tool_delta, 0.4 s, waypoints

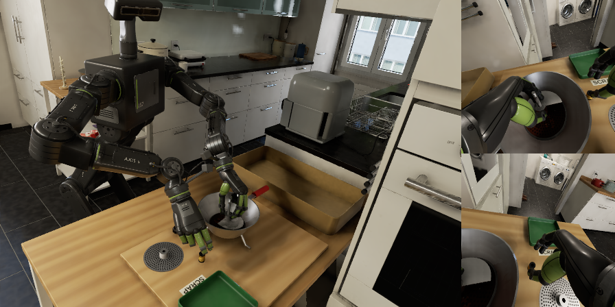R -12 620 659, 31 95 9, 36 -3 -93, 44, tips 15 18 124, 24 76 125, 6 76 125, -10 41 66, -21 39 60. L 58 615 791, -15 93 -35, -88 3 47, 23, tips 15 -28 125, 24 -65 126, 6 -67 125, -10 -40 66, -22 -39 59. Base. Camera 1527, 5 45 89, 99 -10 0

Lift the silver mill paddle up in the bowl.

R500500500500500500501t500500500i500500500m500500500l500500500 L500499501500500500481t501485495i499507497m500505498r500500498l501500498 B500500500
